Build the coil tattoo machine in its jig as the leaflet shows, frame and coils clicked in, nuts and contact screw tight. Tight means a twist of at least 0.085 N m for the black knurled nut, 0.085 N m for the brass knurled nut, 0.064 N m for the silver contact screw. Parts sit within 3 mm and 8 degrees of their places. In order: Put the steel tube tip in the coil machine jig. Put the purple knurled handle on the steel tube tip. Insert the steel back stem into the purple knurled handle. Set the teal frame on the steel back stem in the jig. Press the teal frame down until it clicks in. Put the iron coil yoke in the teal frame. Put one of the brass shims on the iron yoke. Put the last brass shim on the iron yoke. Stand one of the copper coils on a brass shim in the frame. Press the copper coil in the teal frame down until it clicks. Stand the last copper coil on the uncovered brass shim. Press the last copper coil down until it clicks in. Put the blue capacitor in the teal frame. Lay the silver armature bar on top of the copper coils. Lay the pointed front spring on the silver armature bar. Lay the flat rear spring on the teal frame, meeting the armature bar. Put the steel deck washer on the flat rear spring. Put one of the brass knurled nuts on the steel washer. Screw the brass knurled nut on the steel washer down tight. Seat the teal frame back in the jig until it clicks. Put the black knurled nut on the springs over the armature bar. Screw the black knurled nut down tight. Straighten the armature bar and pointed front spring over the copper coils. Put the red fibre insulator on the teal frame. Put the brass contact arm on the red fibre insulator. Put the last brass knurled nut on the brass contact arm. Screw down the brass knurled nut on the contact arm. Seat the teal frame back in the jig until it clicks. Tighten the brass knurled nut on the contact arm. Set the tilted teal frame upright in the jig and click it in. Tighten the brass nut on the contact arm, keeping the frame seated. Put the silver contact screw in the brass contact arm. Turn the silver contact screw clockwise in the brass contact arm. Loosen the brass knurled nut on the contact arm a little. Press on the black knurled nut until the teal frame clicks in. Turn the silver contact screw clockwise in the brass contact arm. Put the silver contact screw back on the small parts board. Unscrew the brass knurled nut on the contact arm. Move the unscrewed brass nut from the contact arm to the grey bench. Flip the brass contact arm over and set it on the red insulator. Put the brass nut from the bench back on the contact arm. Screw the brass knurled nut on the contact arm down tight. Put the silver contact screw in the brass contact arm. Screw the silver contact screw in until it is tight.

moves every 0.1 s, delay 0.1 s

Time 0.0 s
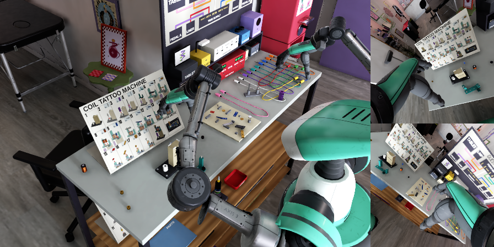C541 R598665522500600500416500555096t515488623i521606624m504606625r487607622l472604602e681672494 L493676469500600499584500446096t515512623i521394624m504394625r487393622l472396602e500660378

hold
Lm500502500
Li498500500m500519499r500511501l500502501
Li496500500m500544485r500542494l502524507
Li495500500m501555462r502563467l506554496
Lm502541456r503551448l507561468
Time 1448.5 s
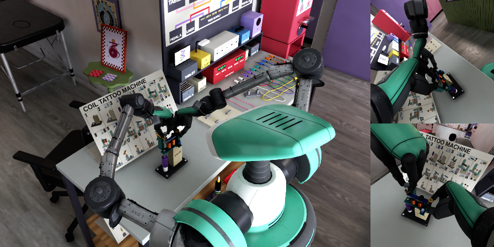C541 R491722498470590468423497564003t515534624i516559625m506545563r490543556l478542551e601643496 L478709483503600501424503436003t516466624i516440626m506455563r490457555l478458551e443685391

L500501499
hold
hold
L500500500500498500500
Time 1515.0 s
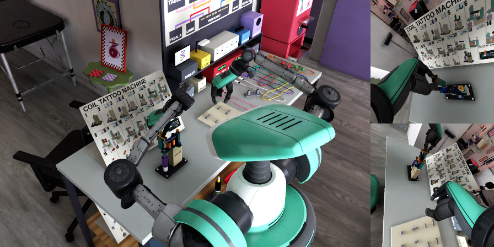C541 R534707531501600499402501480014t515526625i515568625m506543574r490540566l479539559e625682499 L473711487504600503598497480002t515466624i516442625m506455564r490458557l478459552e456683408

L501500499498471500500
L501500499498472499500
L501500500498472499500
L501500500499472499500
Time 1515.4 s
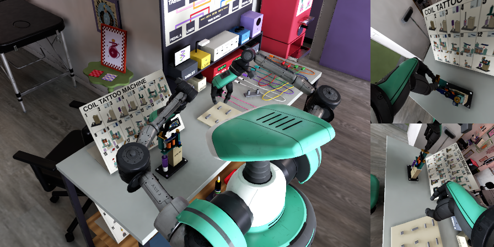C541 R534707531501600499402500480014t515526625i515568625m506543574r490540566l479539559e625682499 L473711487504600502599496515002t515465624i516441625m506455564r490458557l478459552e461673412

L501499500499472499500t500491498i501509498
L500499500499472499500
L500499500499476499500
L500500500499486499500
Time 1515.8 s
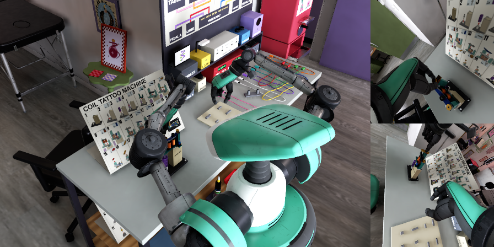C541 R534707531501600499402500480014t515526625i515568625m506543574r490540566l479539559e625682499 L473711487503600502585496552002t514465625i516441626m506455564r490458557l478459552e471664417

hold
hold
L500500500500500500500
L500499500
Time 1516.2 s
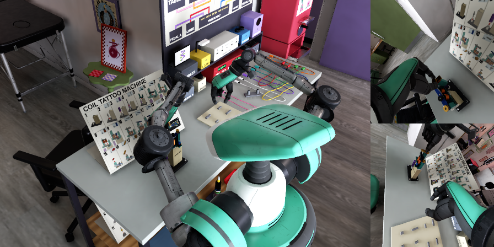C541 R534707531501600499402500480014t515526625i515568625m506543574r490540566l479539559e625683499 L473711487504600502581496558002t514465625i516442626m506455564r490458557l478459552e475662418

hold
Le502495499
L500499499
L500498499
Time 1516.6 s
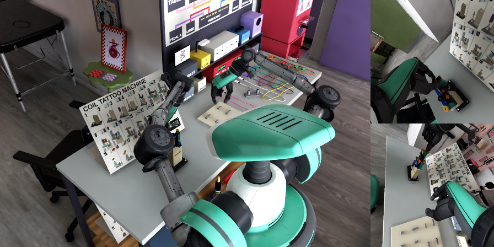C541 R534707531501600499402500480014t515526625i515568625m506543574r490540566l479539559e625683499 L473711487504600502581496559002t514466625i516442626m506455564r490458557l478459552e476662418

hold
L500498500
hold
L500497500
L500500499
hold
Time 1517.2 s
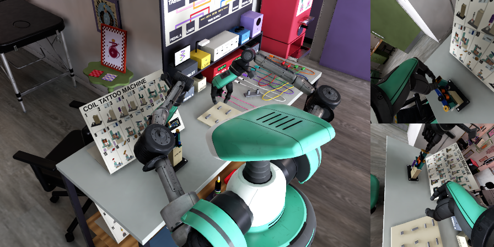C541 R534707531501600499402500480014t515526625i515568625m506543574r490540566l479539559e625682499 L473711487504600502581496559003t514466625i516442626m506455564r490458557l478459552e476661418

hold
L500499500
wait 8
L500500499
hold
L500501500
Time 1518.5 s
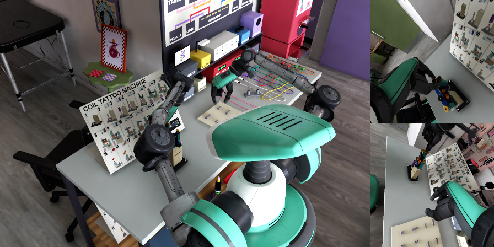C541 R534707531501600499402500480014t515526625i515568625m506543574r490540566l479539559e625682499 L473711487504600502581496559002t514466625i516442626m506455564r490458557l478459552e476661418

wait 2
Lt501492498i501508498
L500500500t501497499i501503499
Lt500501500i500499500
Lt500501500
Lt500502500i499498500
Lt500502500i499498500
Lt500503500i499497500
Lt501501500
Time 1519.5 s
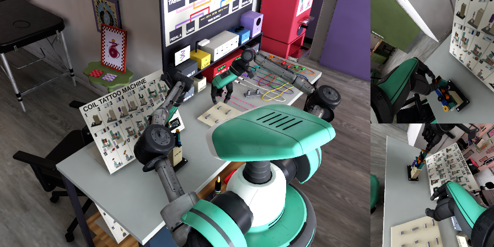C541 R534707531501600499402500480014t515526625i515568625m506543574r490540566l479539559e625682499 L473711487504600502581496559006t514468625i515439626m506455564r490458557l478459552e476661418

Lt501500500m500501505r500500502l500500502
Lt501498499i500500499m500500504r501503504l501502505
Li500501499m500501507r500501506
Ll500500503
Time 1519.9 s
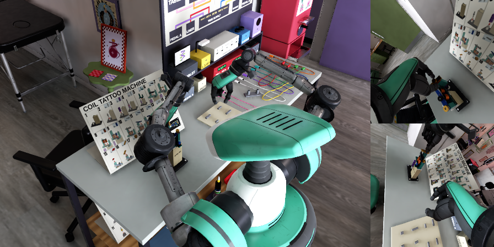C541 R534707531501600499402500480014t515526625i515568625m506543574r490540566l479539559e625682499 L473711487504600502581496559007t515468624i515438626m507456568r490460561l479460556e476661418

Li500501500m500501504r500499503l500500502
Lm500500502r500500502l500500502
Lm500500502r500500502
hold
L500499500500504500500r500500501
L500499500501514500500
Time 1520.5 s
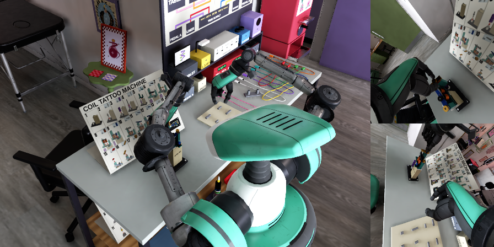C541 R534707531501600499402500480014t515526625i515568625m506543574r490540566l479539559e625682499 L473711487504600502581496559005t515468624i515439626m507457574r490459565l478460559e476661418

L500499499501523501500
L500499499501527501500
L500499499501529501500
L500500499501531501500
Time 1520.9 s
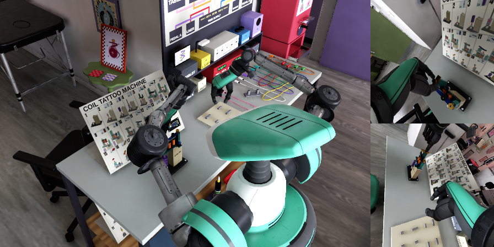C541 R534707531501600499402500480014t515526625i515568625m506543574r490540566l479539559e625682499 L473711487504600502593496535005t515468624i515439626m507457574r490460566l478460559e471658414

L501500499501533501500
L500499500502533500500
L500499500502533500500
L500499499502533501500
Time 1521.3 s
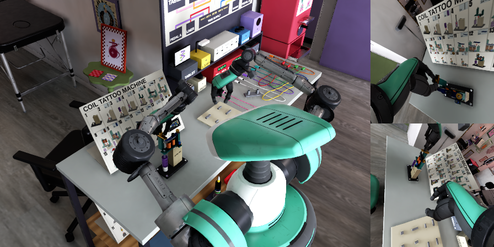C541 R534707531501600499402500480014t515526625i515568625m506543574r490540566l479539559e625682499 L473711487504600502600497491005t515468624i515439626m507457574r490460566l478460559e462656406

L500499499501533501500
L500499500501533501500
L500500500501533500500
L500500499502533500500
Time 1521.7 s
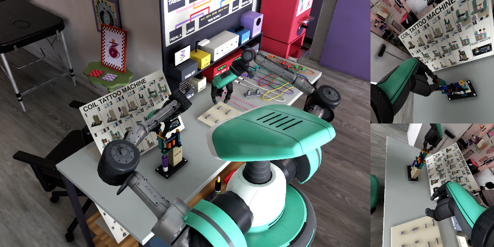C541 R534707531501600499402500480014t515526625i515568625m506543574r490540566l479539559e625682499 L473711487503600501582498442005t515468624i515439626m507457574r490460566l478460559e452658394

L500499499502533500500
L500499500502533501500
L500500500501533501500
L500500500501533501500
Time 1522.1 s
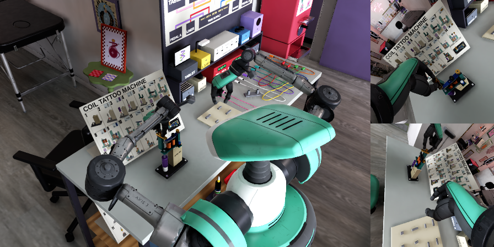C541 R534707531501600499402500480014t515526625i515568625m506543574r490540566l479539559e625682499 L473711487503600502552500415005t515468624i515439626m507457574r490460566l478460559e446662388

L499500500501533500500
L499499500502533500500
L499500500502533500500
L500500500502533501500
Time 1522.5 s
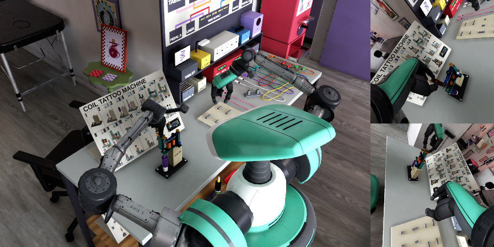C541 R534707531501600499402500480014t515526625i515568625m506543574r490540566l479539559e625682499 L473711487504600502503502400005t515468624i515439626m507457574r490460566l478460559e441671383

L499500500501533501500
L499500500501534501500
L500500500501534501500
L500500499502534501500
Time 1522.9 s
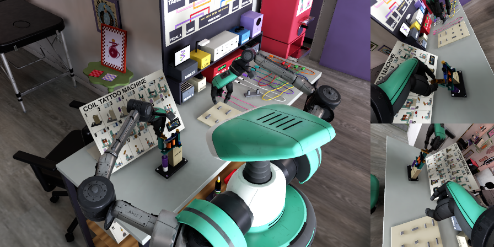C541 R534707531501600499402500480014t515526625i515568625m506543574r490540566l479539559e625682499 L473711487503600502464503407005t515468624i515439626m507457574r490460566l478460559e441677384

L500500499502533501500
L500500500501533501500
L501500500500524500500
L501500500500512500500
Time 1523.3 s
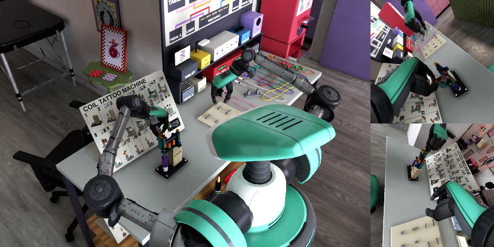C541 R534707531501600499402500480014t515526625i515568625m506543574r490540566l479539559e625682499 L473711487503600502426504433006t515468624i515438626m507457574r490460566l478460559e444683392

hold
hold
hold
hold
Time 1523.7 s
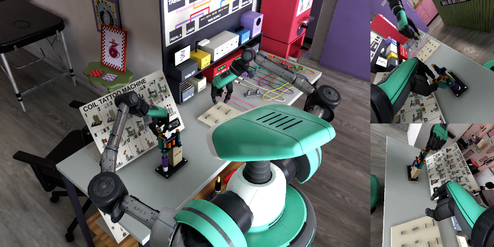C541 R534707531501600499402500480014t515526625i515568625m506543574r490540566l479539559e625682499 L473711487504600502419504442005t515468624i515439626m507457574r490460566l478460559e445684394

hold
Lt500497500i500504500
Lt500496500i501506500
Li501506500
Lt501499500i501504499
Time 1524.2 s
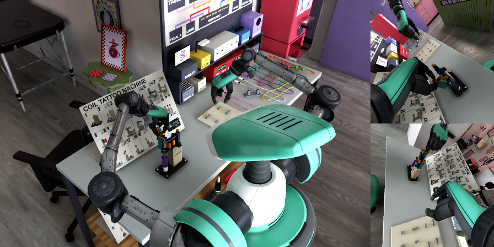C541 R534707531501600499402500480014t515526625i515568625m506543574r490540566l479539559e625682499 L473711487504600502419504441003t515466624i516440626m507457574r490460566l478460559e445684394

L500500500t501495498i501508497m500500498r500500498l501500499
Lt501494498i501508497m500500497r500500497l501500497
Lt500492498i501509497m500500497
Lt501492498m500500497r500500497
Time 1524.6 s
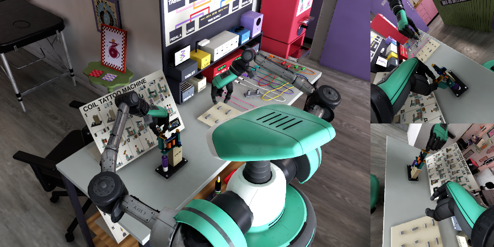C541 R534707531501600499402500480014t515526625i515568625m506543574r490540566l479539559e625682499 L474711487504600502419504441002t515466624i516442626m507456572r490460564l479460557e445684394

Lm500500497r500500497l500500498
Lt501493498m500500497l500500498
Lm500500497r500500497l500499498
hold
Lm500500497r500499498l500499498
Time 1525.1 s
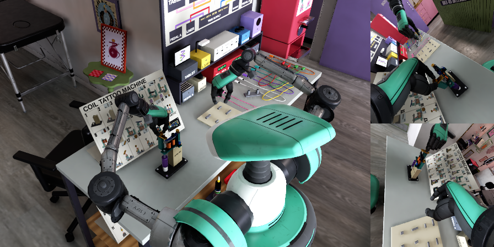C541 R534707531501600499402500480014t515526625i515568625m506543574r490540566l479539559e625682499 L474711487504600502419504441002t515466624i516442626m507456567r490460560l479460554e445684394

hold
hold
L500499500500496500500m500499499r500499499
L499499500499483500500
L499500499499470499500
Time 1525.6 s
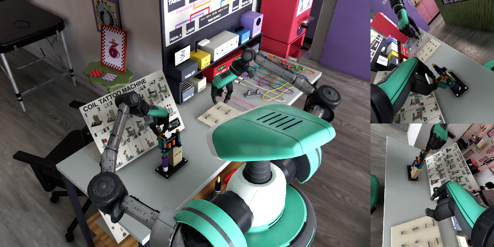C541 R534707531501600499402500480014t515526625i515568625m506543574r490540566l479539559e625682499 L474711487503600502422504438002t515466624i516442626m507456565r490458558l478459553e445684394

L500500499499463499500
L500499499499460499500
L500499500499458499500
L500499500499457499500
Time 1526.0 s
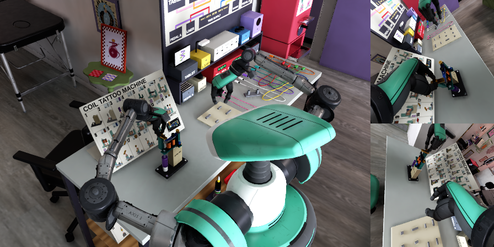C541 R534707531501600499402500480014t515526625i515568625m506543574r490540566l479539559e625682499 L473711487504600502463503407002t515466624i516442626m507455564r490458558l478459552e441680386

L500500500498457499500
L500500500498457499500
L500499500498457499500
L500499500499457499500
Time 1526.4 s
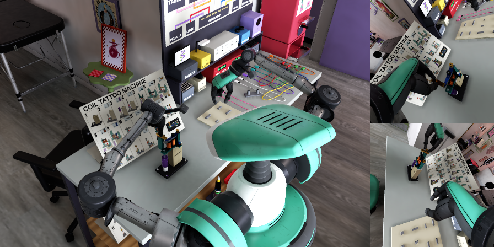C541 R534707531501600499402500480014t515526625i515568625m506543574r490540566l479539559e625682499 L473711487504600501528500404003t515466624i516442626m507455564r490458558l478459552e442671385

L500499500499457499500
L501500500498457499500
L501500500498457499500
L501500500498457499500
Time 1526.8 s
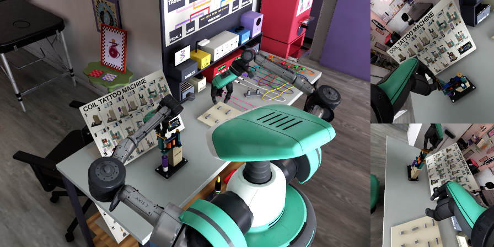C541 R534707531501600499402500480014t515526625i515568625m506543574r490540566l479539559e625682499 L473711487504600502572499431003t515466624i516442626m507455564r490458558l478459552e447667392

L500500499498457499500
L500500499497458499500
L501500500497460499500
L502501500498461499500
